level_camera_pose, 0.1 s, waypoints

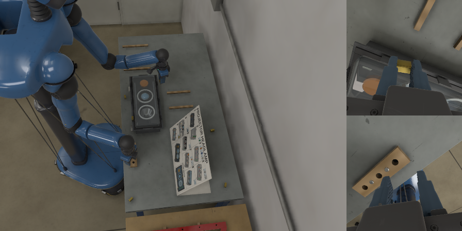R -156 1493 596, -1 100 1, -39 1 -92, 40. L 7 1451 1124, 0 100 -1, 37 -1 -93, 23. Base. Camera 1587, 5 86 51, 100 -6 0
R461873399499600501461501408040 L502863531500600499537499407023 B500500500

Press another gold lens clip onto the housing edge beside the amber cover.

R462879375499600500443500418040 L496862535500600499514499401000
